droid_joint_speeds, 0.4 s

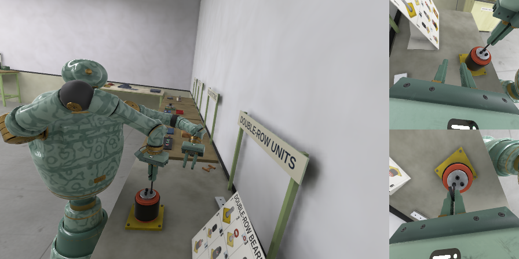R joints 130 -7 -125 87 151 -70 168, 422 58 207, 0 0 -100, -97 -23 0, 5. L joints 59 69 -54 107 132 -61 -31, 490 229 224, 29 -77 -57, -94 -35 -1, 30. Torso joints 368. Base. Camera 912 -508 667, -47 83 -29, 84 52 13

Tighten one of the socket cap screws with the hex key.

[-0.15, 0.12, 0.23, -0.01, -0.17, -0.25, -0.70, 1.00, 0.00, 0.00, 0.00, 0.00, 0.00, 0.00, 0.00, 0.73, 0.000, 0.000, 0.000, 0.000]
